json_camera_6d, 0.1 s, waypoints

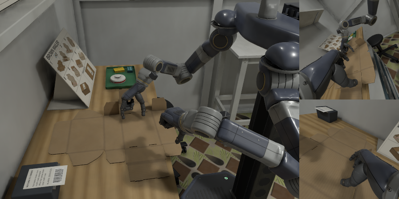R -71 66 1117, 9 97 21, -97 14 -21, 49, tips 15 3 124, 15 90 125, 6 44 74, -10 40 66, -21 39 60. L 79 107 898, -21 65 74, 37 75 -55, 48, tips 15 -4 124, 15 -90 125, 6 -44 74, -10 -41 66, -21 -39 59. Base. Camera 678, 0 -85 -53
{"right": {"position": [-0.071, 0.066, 1.117], "rotation": [0.232, 0.188, -0.954, -0.968, 0.140, -0.208], "gripper": 0.049, "thumb": [0.015, 0.003, 0.124], "index": [0.015, 0.090, 0.125], "middle": [0.006, 0.044, 0.074], "ring": [-0.010, 0.040, 0.066], "little": [-0.021, 0.039, 0.060]}, "left": {"position": [0.079, 0.107, 0.898], "rotation": [0.904, -0.162, 0.395, 0.374, 0.746, -0.551], "gripper": 0.048, "thumb": [0.015, -0.004, 0.124], "index": [0.015, -0.090, 0.125], "middle": [0.006, -0.044, 0.074], "ring": [-0.010, -0.041, 0.066], "little": [-0.021, -0.039, 0.059]}, "base": [0.000, 0.000, 0.000]}

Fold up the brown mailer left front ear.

{"right": {"position": [-0.071, 0.075, 1.122], "rotation": [0.260, 0.195, -0.946, -0.962, 0.141, -0.236], "gripper": 0.049, "thumb": [0.015, 0.004, 0.124], "index": [0.015, 0.090, 0.125], "middle": [0.006, 0.044, 0.074], "ring": [-0.010, 0.040, 0.066], "little": [-0.020, 0.039, 0.060]}, "left": {"position": [0.078, 0.108, 0.899], "rotation": [0.905, -0.164, 0.393, 0.374, 0.746, -0.550], "gripper": 0.047, "thumb": [0.015, -0.004, 0.124], "index": [0.015, -0.090, 0.125], "middle": [0.006, -0.044, 0.074], "ring": [-0.010, -0.041, 0.065], "little": [-0.021, -0.039, 0.059]}, "base": [0.000, 0.000, 0.000]}
